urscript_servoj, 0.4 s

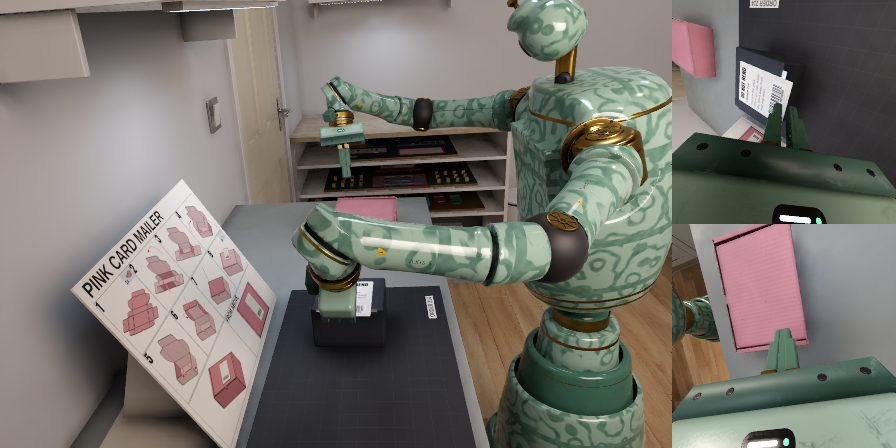R joints 89 37 -61 81 141 -120 -3, 553 -173 145, -7 42 -91, 100 -1 -8, 0. L joints 83 61 -58 59 157 -129 -133, 526 433 114, -2 -59 -81, 3 81 -59, 8. Torso joints 290. Base. Camera 463 1157 546, 9 -92 -37, -100 -7 -7
servoj([1.5591, 0.6527, -1.0682, 1.4186, 2.4542, -2.0944, -0.0448]) # right
rq_move(255) # right
servoj([1.4512, 1.0619, -1.0135, 1.0374, 2.7488, -2.2559, -2.3209]) # left
rq_move(236) # left
set_torso([0.290])
set_base([0.000, 0.000, 0.0000])

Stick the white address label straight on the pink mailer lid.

servoj([1.5597, 0.6533, -1.0683, 1.4201, 2.4550, -2.0946, -0.0436]) # right
servoj([1.2476, 0.9418, -0.6242, 0.8423, 2.8549, -2.5127, -2.2278]) # left
rq_move(204) # left
set_base([0.000, 0.000, -0.0001])
